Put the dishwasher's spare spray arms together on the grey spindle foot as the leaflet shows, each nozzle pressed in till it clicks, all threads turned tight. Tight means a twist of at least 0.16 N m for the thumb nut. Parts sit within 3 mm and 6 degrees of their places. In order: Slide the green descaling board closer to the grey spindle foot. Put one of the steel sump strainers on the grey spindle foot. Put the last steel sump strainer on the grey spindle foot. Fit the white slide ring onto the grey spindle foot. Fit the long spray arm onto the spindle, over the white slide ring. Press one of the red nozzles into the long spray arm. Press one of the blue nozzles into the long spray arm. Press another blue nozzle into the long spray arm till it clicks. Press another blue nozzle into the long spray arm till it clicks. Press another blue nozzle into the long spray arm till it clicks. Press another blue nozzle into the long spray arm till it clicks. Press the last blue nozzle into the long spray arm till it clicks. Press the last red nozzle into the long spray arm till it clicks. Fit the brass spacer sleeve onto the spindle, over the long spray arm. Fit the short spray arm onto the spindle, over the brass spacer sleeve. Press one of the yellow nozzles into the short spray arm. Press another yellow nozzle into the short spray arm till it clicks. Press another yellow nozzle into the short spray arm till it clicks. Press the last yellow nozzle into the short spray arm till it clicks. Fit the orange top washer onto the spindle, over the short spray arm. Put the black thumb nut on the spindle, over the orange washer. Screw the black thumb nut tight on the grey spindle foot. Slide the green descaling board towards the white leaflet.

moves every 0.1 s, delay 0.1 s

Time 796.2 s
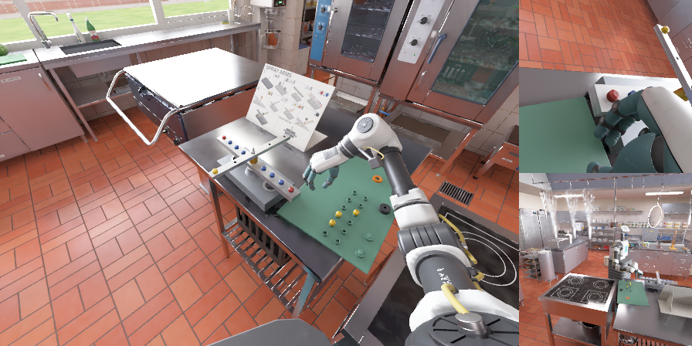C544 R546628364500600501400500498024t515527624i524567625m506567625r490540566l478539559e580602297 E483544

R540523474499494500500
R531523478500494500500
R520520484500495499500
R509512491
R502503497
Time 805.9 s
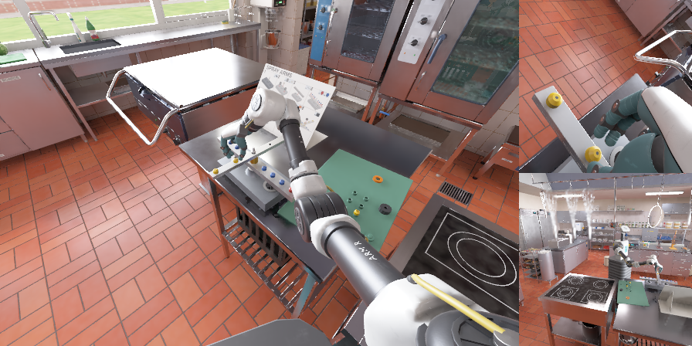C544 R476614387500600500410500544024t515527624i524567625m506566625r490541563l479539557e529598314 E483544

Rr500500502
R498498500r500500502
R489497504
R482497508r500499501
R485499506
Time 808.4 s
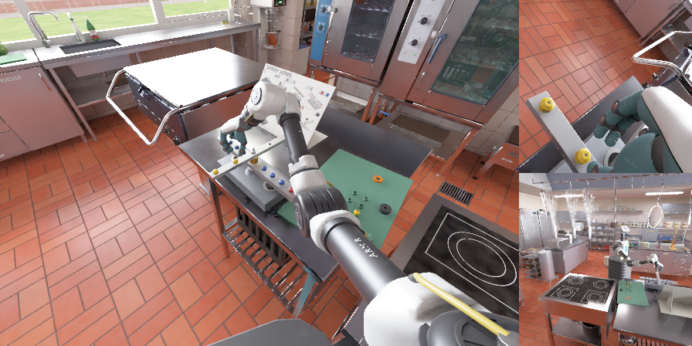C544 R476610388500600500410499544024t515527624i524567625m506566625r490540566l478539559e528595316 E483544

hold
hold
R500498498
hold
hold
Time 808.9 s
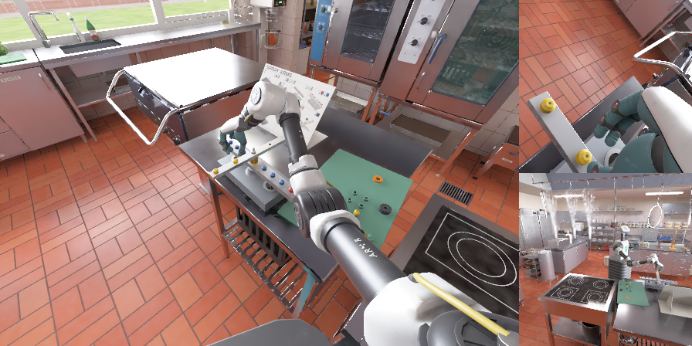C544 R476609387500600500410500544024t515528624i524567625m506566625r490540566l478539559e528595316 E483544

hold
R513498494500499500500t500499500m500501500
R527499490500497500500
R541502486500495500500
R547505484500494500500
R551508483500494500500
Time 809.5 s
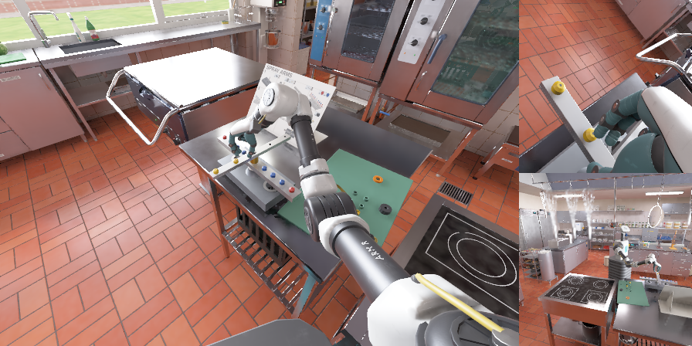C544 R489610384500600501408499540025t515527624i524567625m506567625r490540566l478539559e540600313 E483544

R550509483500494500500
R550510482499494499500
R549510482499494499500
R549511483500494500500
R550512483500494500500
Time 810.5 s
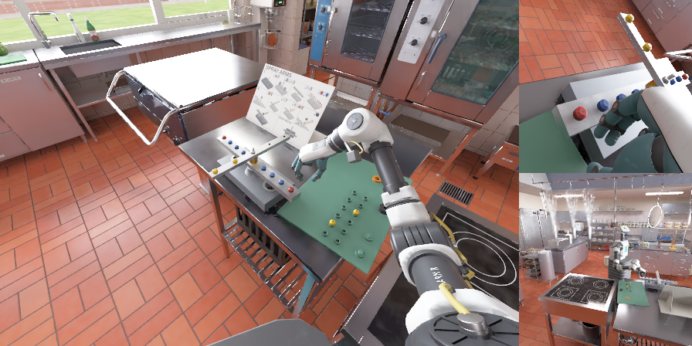C544 R537622368500600500402499521025t515527624i524567625m506567625r490540566l478539559e579602297 E483544

R549514483499494500500
R548515484499494500500
R548516484500494499500
R547518484500495499500
R544520485500495499500
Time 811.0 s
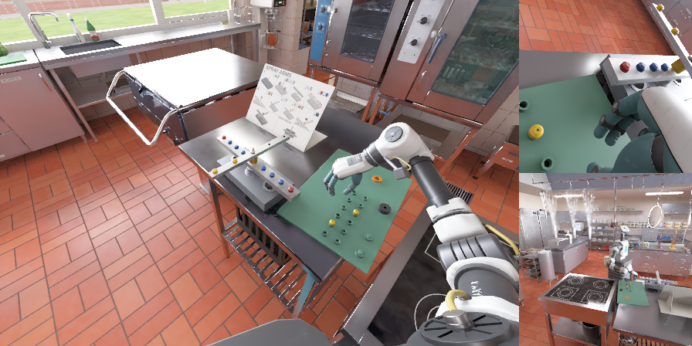C544 R565631359500600501400500509025t515527624i524567625m506567625r490540566l478539559e598594284 E483544

R534520488500496500500
R522518491500497500500
R509511495
R502503498
hold
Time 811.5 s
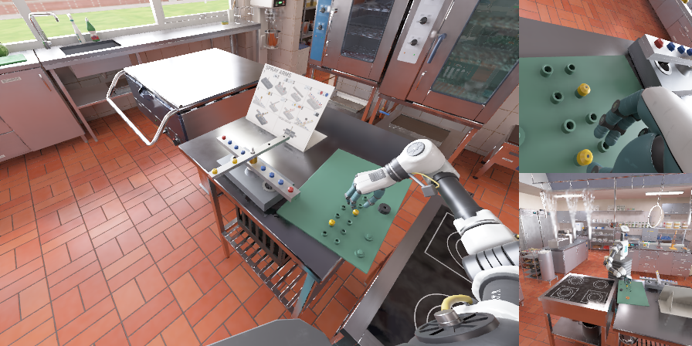C544 R578640355499600501400499504025t515527624i524567625m506567625r490540566l478539559e600593281 E483544

hold
hold
hold
R498499500
hold
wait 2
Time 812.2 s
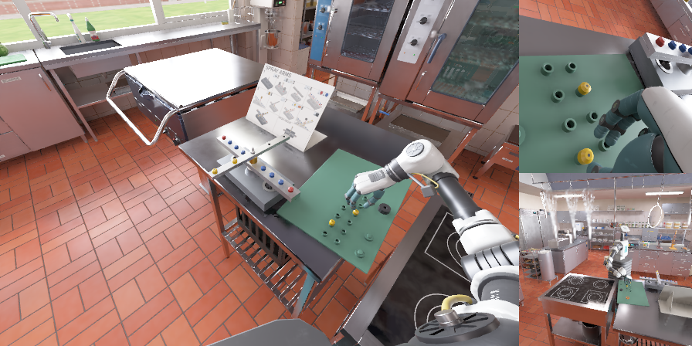C544 R578640355500600500400500504025t515527624i524567625m506567625r490540566l478539559e600593281 E483544

R499506499
R499514499
R498518499
R499515500t500505500i500495500m500495500
R499509500
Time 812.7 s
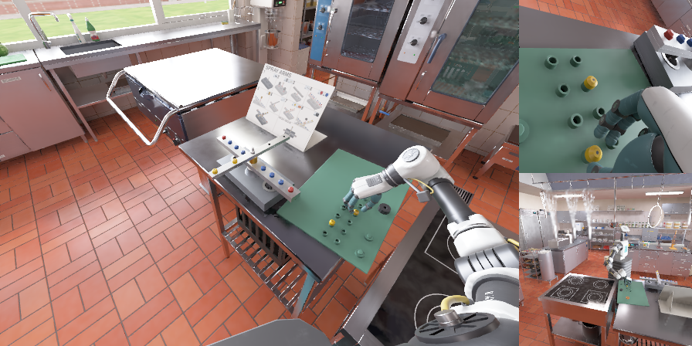C544 R578646355500600500400500504025t515527624i524567625m506567625r490540566l478539559e599596281 E483544

R499503499i500495500m500495500
Rt500504500i500495500m500495500
Ri500495500m500495500
Rt500501500i500495500m500495500
Ri500499500m500499500
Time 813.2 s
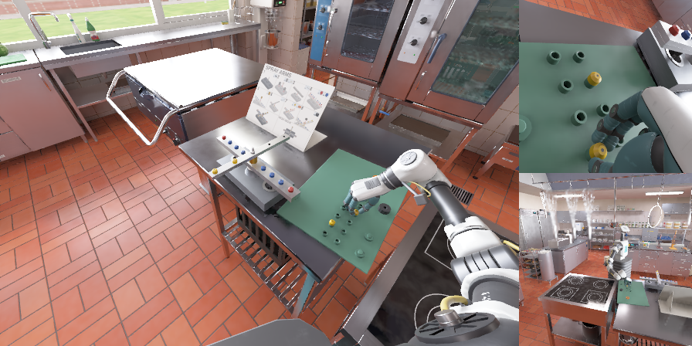C544 R578648356500600501400500504012t515531625i524559626m506559626r490540566l478539559e598597282 E483544

Rt501510497i499496498m500497498r500500499
R499497499t502519494i498493497m500494496r500500497l501500497
R499492499t503524491i498489496m499490495
R499486499r500500497
R499482499t502521492i498488495r500500497l501500498
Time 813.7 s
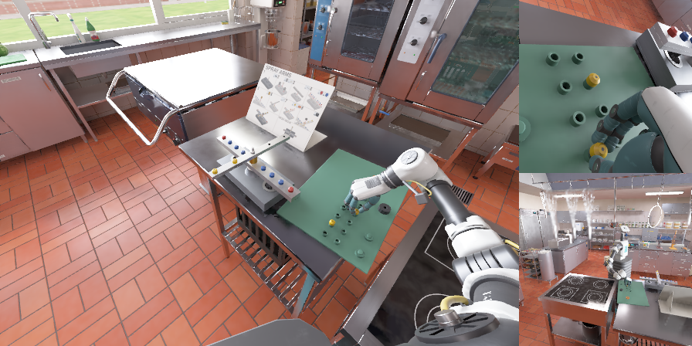C544 R578646355500600500400500504009t515534624i524559626m506558625r490540563l479539557e598597281 E483544

R499482499l500500498
R499487499i497487495r500500497l500500498
Rr500500497l500500498
hold
Rr500501498l500501498
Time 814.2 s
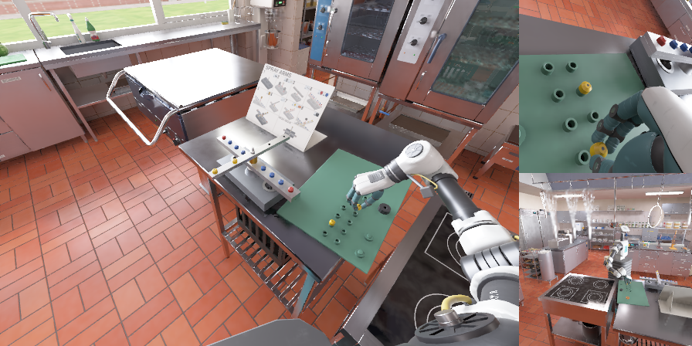C544 R578641355500600500400500504008t515535624i524559625m505557625r490540559l479539554e600594281 E483544

hold
R493494504500501500500
R484486512500505500500r499501499l500501499
R472479521500509500500
R463476528500512500500
R458476532500513500500t501520493r500501499l500501499
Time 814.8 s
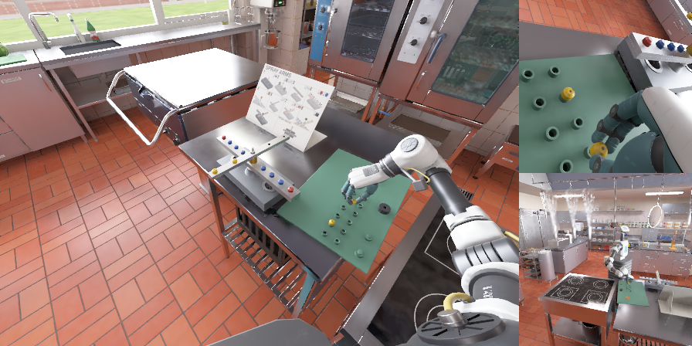C544 R572637360500600500401500511008t515535624i524559625m505557625r490541557l478541552e597595285 E483544

R456477534500514500500
R457478534500515500500
R457479534500515500500
R457479534501514500500
R457479533501514500500
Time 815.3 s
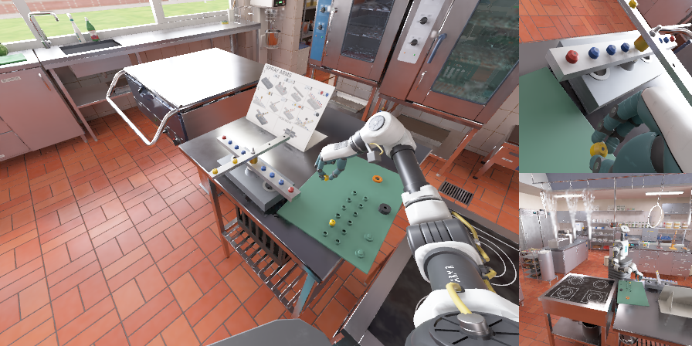C544 R551626378500600499406500535008t515535624i524559625m505557625r490542556l478542551e582598299 E483544

R456479533501515500500
R456480533501515500500
R456481534501515500500
R456482534501515499500
R455484534501515500500
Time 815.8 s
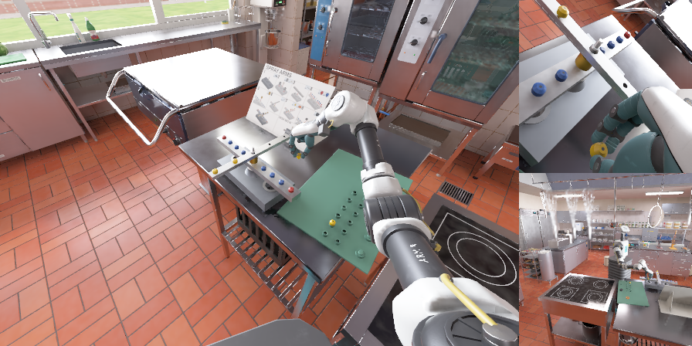C544 R529617395499600500418500558008t515535624i524559625m505557625r490542556l478542551e562594312 E483544

R456487534501514500500
R461493530501513500500
R469500523501510499500
R482505514501507500500
R493503505
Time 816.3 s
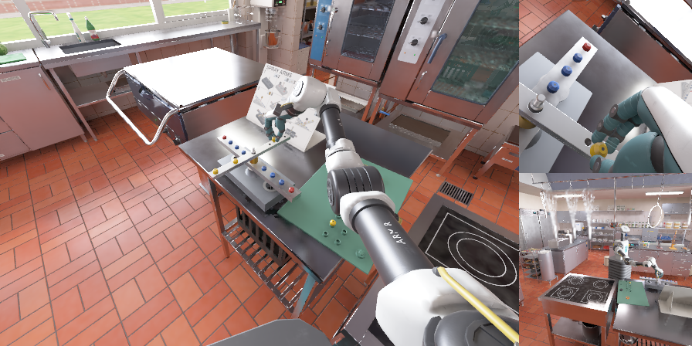C544 R509612412500600499434500575008t515535624i524559625m505557625r490542556l478542551e544583321 E483544

R499501500501501500500
hold
hold
hold
hold
hold
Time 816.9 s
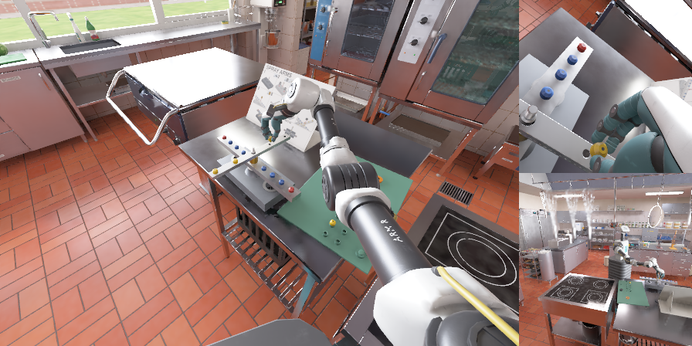C544 R507614414500600500436500577008t515535624i524559625m505557625r490542556l478542551e542582322 E483544

R499498497
hold
hold
R500498498
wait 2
R500501498
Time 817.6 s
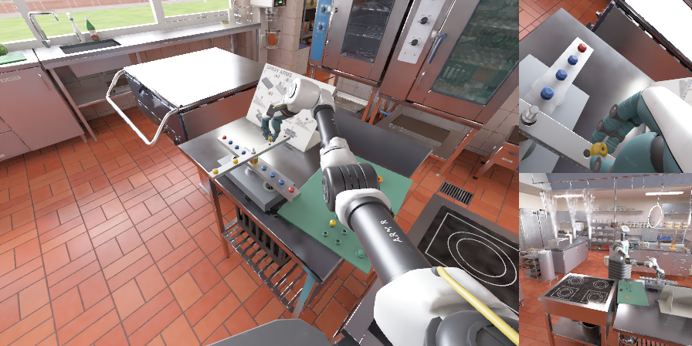C544 R507614413500600500436500577008t515535624i524559625m505557625r490542556l478542551e542582322 E483544

R500505498500500499500
R500509498
R499509498
R497505496
R496501495
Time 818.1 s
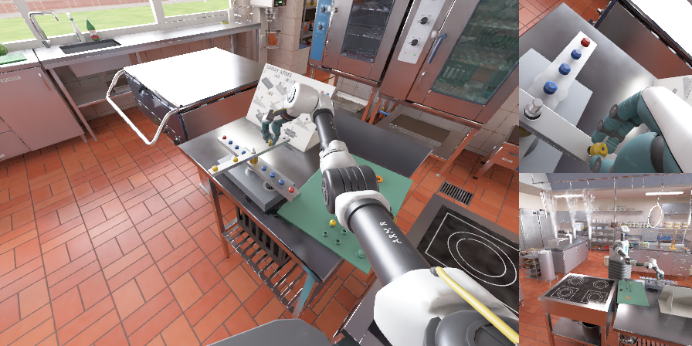C544 R507618413500600500436500577008t514535624i524559625m505557625r490542556l478542551e542584321 E483544

R497499496499500502500
R500501498497500504500
R502503500494500506500
R502505500493500507500
R501505499496500505500i497486495m501492497r500501499
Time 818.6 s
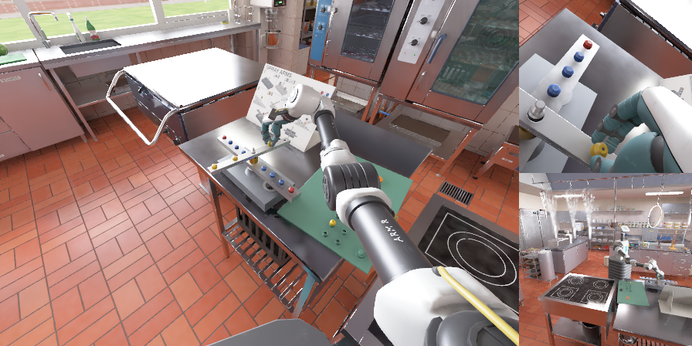C544 R507619413493600493436500577008t514535624i524559625m505557625r490542556l478542551e542580323 E483544

hold
hold
R499506498499500501500
R499509498498500501500
R499511497498500501500
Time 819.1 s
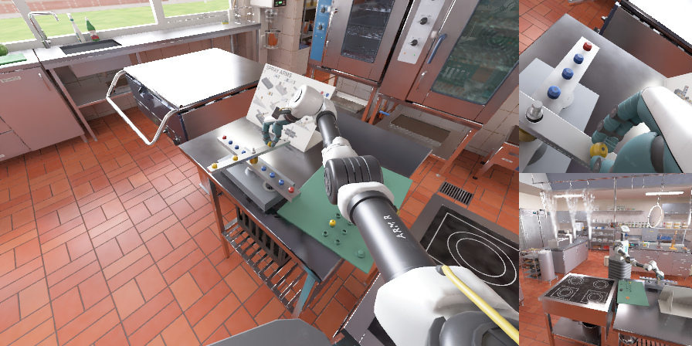C544 R507620414489599492436499577009t514534624i523559626m507558625r490543556l478542551e543578324 E483544

R498513497
hold
R499510497
R500505497499499498500t503521492i499489496m499491496
R500499497500500497500
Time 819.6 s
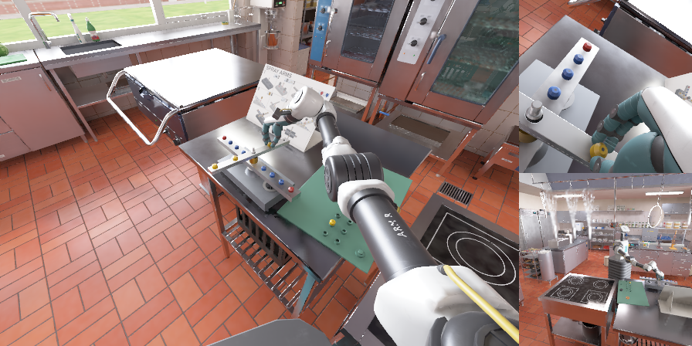C544 R507620414489599492436499577009t514534624i523559625m506557625r490543556l478542551e542577324 E483544

R498494496504500493500
R496491495507500490500t502516495i498491497m500493497
R497490495506500492500t501505499i499497499m500497499
R498493496503500497500t500499500i499501500m500501500
Rt500497500i500504500m500503500
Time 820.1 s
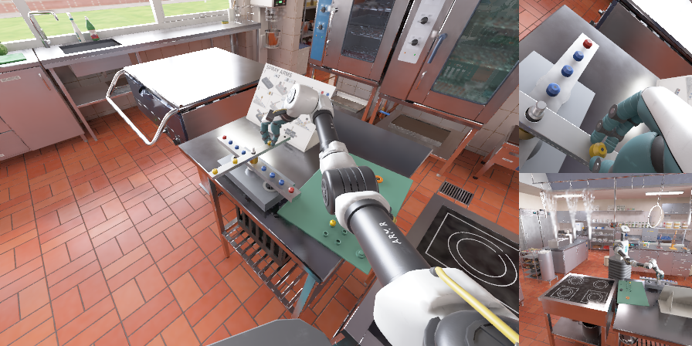C544 R507618413499600499436500577010t515533624i525559626m506558625r490543556l478542551e542584321 E483544

R499496499t500496500i500505500m500505500
R499489499t500494500i500507500m500508500r500498504l500498504
R499483498501500499500t501496500i499505500r500499503l500499503
R500485498r500498507l501498506
Rm500501500r500499504
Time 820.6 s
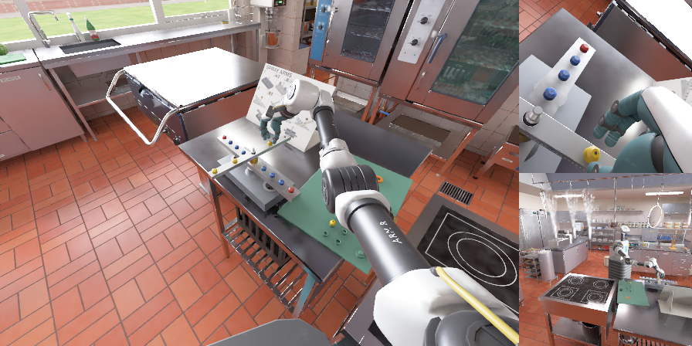C544 R507614413500600500436500577024t515527624i524566626m506566625r490541559l478541554e542583321 E483544

Rl500500503
Rr500500502l500500502
Rr500500502l500500502
R495498502501500500500r500500502l501499502
R489497509r500500502
R487499511r500500502
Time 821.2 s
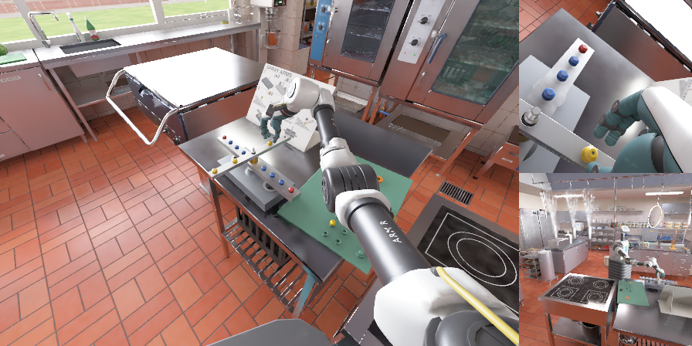C544 R506613413500600500436500577025t515527624i524567626m506567625r490540564l478539559e542583322 E483544

R491501506
R497506500
R502507499
R502510499
R499513500
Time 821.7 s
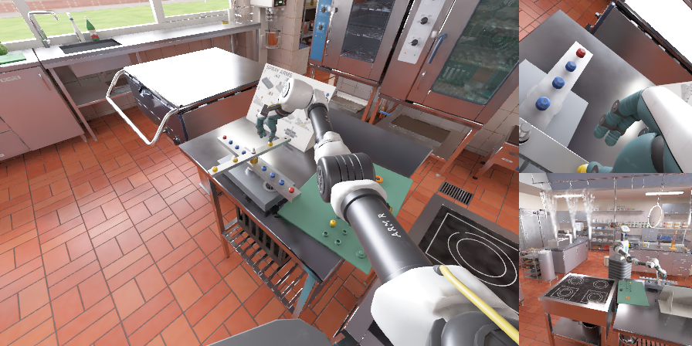C544 R504616417500600500436500577024t515527624i524567626m506567625r490540566l479539559e539577324 E483544

R497514499t499500500
R498513498
R500510499
R500503500t500500501
R500497500
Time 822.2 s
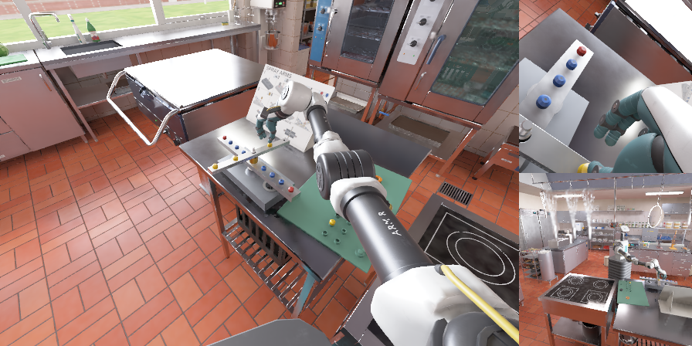C544 R503617418500600501436499577024t515528624i524567626m506567625r490540566l479539559e538576326 E483544

R499492498
R500487495
R502482492
R505483489
R507487487
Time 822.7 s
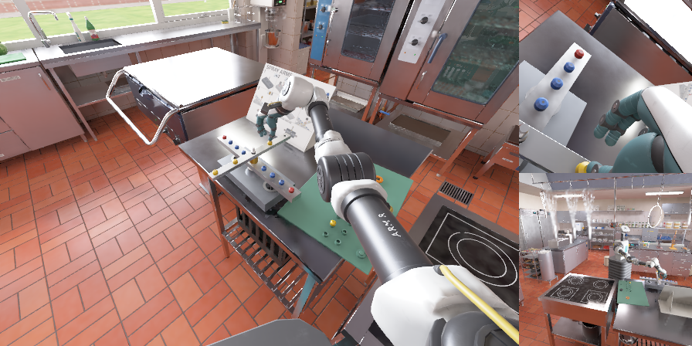C544 R504613416500600500436500577024t515527625i524567626m506567625r490540566l479539559e539578323 E483544

R507492488
hold
hold
hold
hold
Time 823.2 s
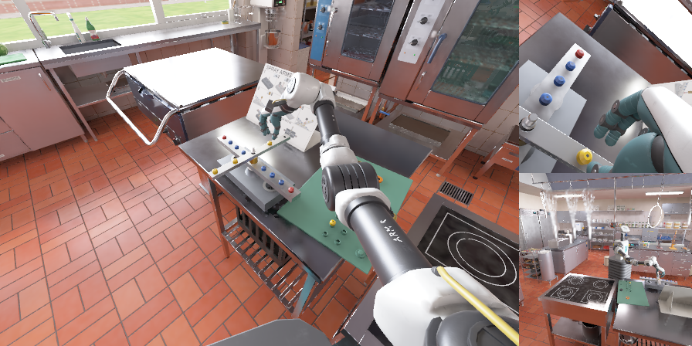C544 R506610413500600501436499577024t515527625i524567626m506567625r490540566l479539559e542582322 E483544

R507498487500496500500t500499500
R517499475500492500500
R526504464500490500500
R530508458500488500500
R531512455500487500500
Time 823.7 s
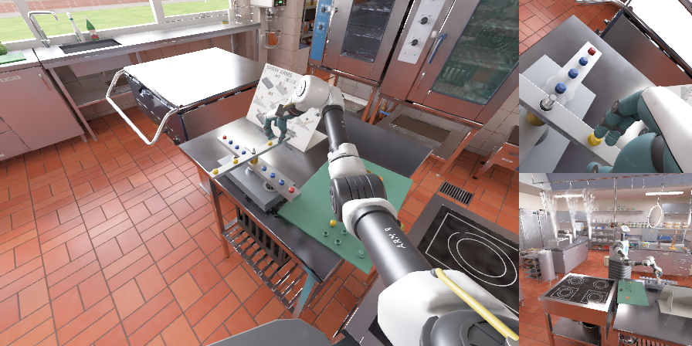C544 R512610405500600501430499571025t515527625i524567626m506567625r490540566l479539559e549590318 E483544

R531513456499486500500
R531514456499486500500
R531515456499486500500
R530516456499487500500
R530516456499487500500
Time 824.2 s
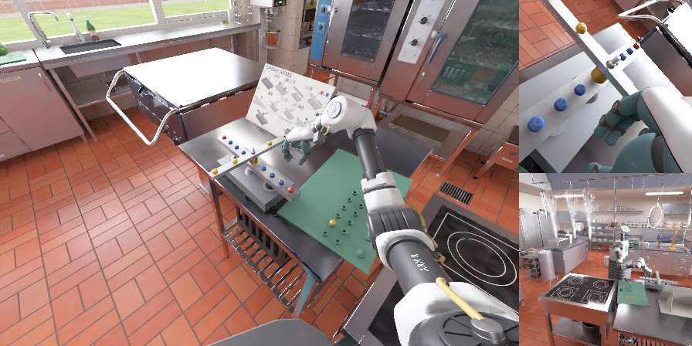C544 R529618381500600501414499551025t515527625i524567626m506567625r490540566l479539559e573602302 E483544

R531516456499486500500
R531517457499486500500
R530518457499487500500
R529519458500488500500
R529522459500488500500
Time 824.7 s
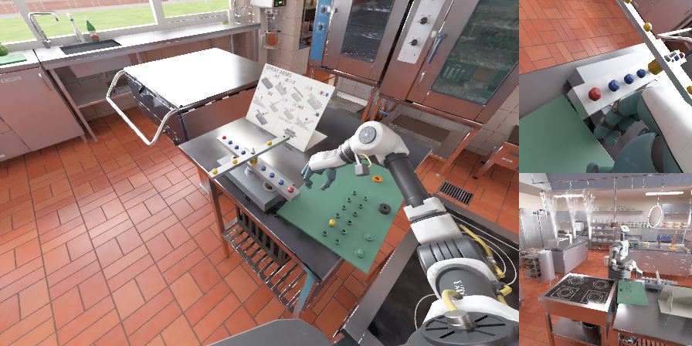C544 R543627362500600501405499532025t515526625i524567626m506567625r490540566l479539559e590601287 E483544

R527523462499488500500
R520523471499491500500
R512520482499494500500
R505512491
R501504497
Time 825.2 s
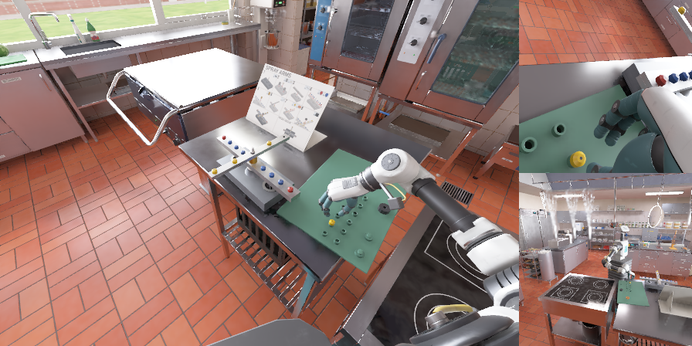C544 R555639346499600500401499514025t515526625i524567626m506567625r490540566l479539559e605593273 E483544

hold
hold
hold
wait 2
R499499501
hold
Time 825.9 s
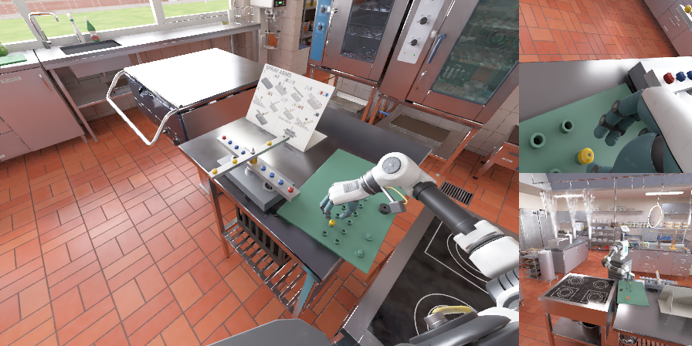C544 R556640345499600500401499514025t515526625i524567626m506567625r490540566l479539559e605593272 E483544

hold
hold
R498507499
R498515499
R498518500
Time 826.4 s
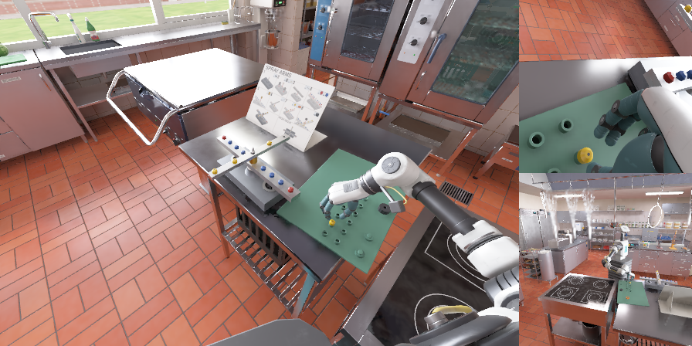C544 R556641346500600500401500514025t515526625i524567626m506567625r490540566l479539559e604594273 E483544

R499515500t500506500i500495500m500495500
R499509500
R499504499t500506500i500494500m500495500
Rt500506500i500494500m500495500
Rt500506500i500494500m500495500
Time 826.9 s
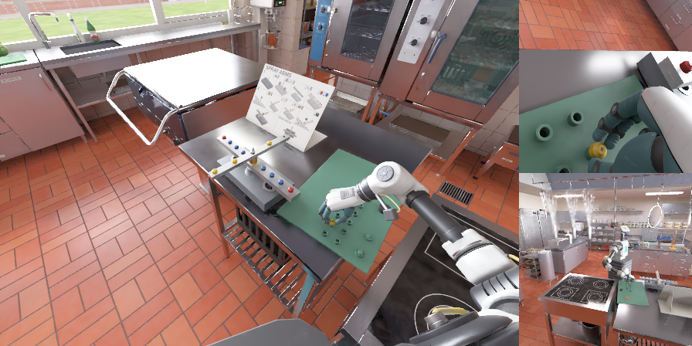C544 R556648346500600500401500514014t515532625i524562626m506562625r490540566l479539559e602599272 E483544

Rt500501500i500499500m500495500
Rt501507498i499496499m500498499
R499499500t502516494i498492497m500495497r500500498l500500498
R499497500t503524491i498488496m500492495r500500497
R499489500t503525490i498487495m499490495l501500497
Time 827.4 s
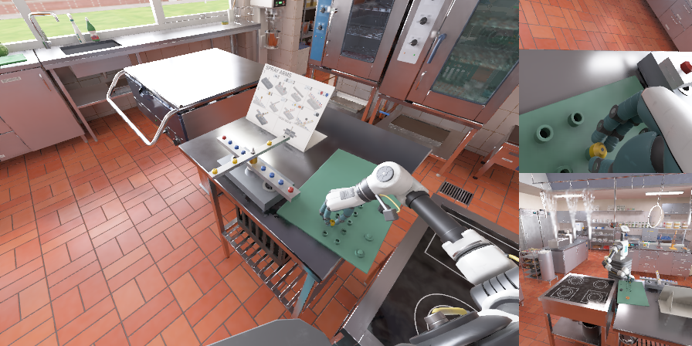C544 R556648346500600500401500514010t515534625i524560626m506559625r490540566l479539559e602599272 E483544

R499477500i498486495m499489495r500500497
R499463499r500500497l501501497
R499454499t503523491
R499456499m500491496r500500497l500500498
R499465500l500500498
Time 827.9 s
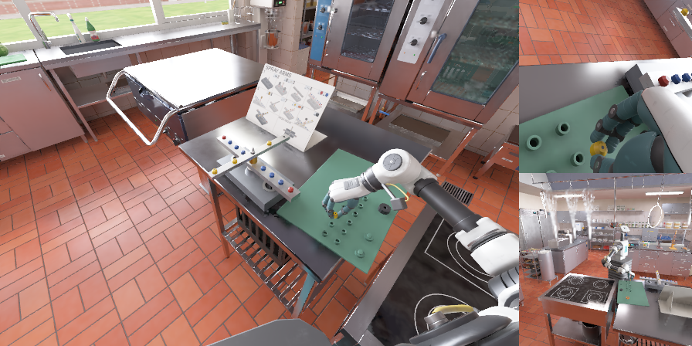C544 R556633346500600500401500514008t514536624i525559626m505558625r490540561l479540555e607587274 E483544

R498480500500500500500r500501497l500500498
hold
hold
Rt504523491i496486494r499501498l500501499
hold
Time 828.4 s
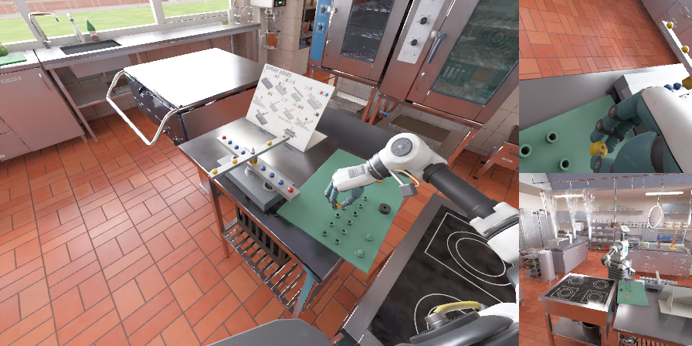C544 R555626346500600500401500514008t514536624i525559626m506558625r490541557l479540552e609584274 E483544

B503501500
B512506499
Rr500502499l500501499 B524512499
B533516499
B536517499
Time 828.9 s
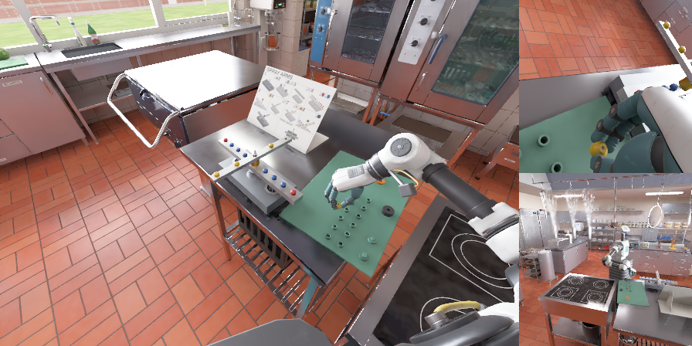C543 R554626346499600501401499514008t514536624i524560626m506558625r490543556l478542551e606585277 E483544

B532516499
B523511499
B510505499
hold
hold
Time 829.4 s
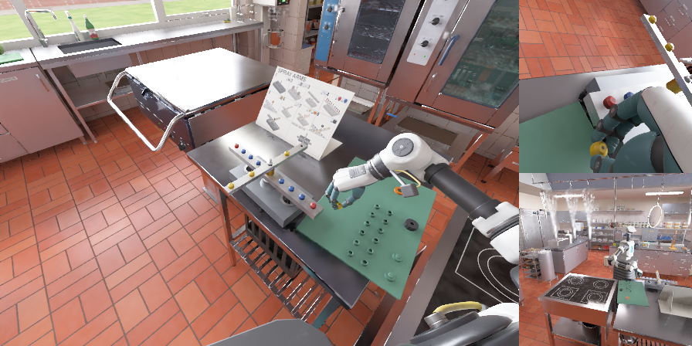C544 R557626345500600500401500514008t514536624i524560626m506558625r490543556l478542551e611583272 E483544

hold
Rt505523491i497485494
R495499503
hold
hold
